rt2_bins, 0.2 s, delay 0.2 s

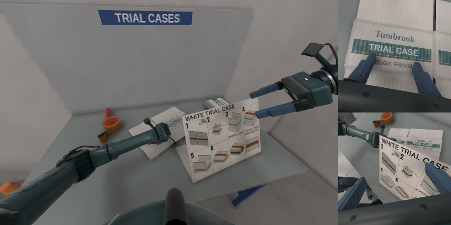R 417 -256 356, 27 73 -63, 93 -36 -2, 110. L 538 115 26, 49 33 -80, 60 -80 4, 70. Base. Camera 115 3 547, 79 3 -62, 4 -100 0

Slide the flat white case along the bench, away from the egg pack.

0 128 128 128 128 128 128 0 128 128 128 128 128 128 93 123 124 133
